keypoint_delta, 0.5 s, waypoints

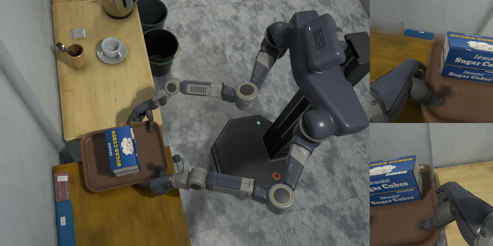R -66 1400 618, -10 75 -66, -99 0 16, 57, tips 20 -1 125, 11 100 124, 6 43 70, -10 41 62, -21 40 56. L -13 1403 407, -39 75 54, 80 -2 60, 56, tips 21 -2 126, 10 -101 124, 7 -44 66, -10 -42 59, -22 -41 53. Camera 1487, 8 90 42, 100 -9 0

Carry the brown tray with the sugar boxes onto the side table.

R504501371488502500496494496t495500500i504495502m500500500r500501499l500500500 L502501390495503494497493506t494500500i504507503m500500503r500501502l501501502
